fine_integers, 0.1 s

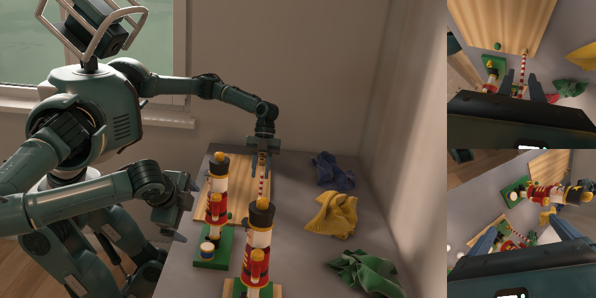R 356 -284 978, 26 63 -73, 10 73 67, 110. L 518 119 884, -2 -48 -88, 100 -5 1, 30. Base. Camera 500 -1062 1501, -8 91 -41, 99 11 5
35646,-28365,97843,2747,27232,10411,11000,51755,11867,88438,19944,18908,-5031,3037,0,0,0

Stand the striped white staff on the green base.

35634,-28364,97854,2742,27232,10410,11000,52402,11785,86825,19366,19209,-5209,3037,-13,11,1
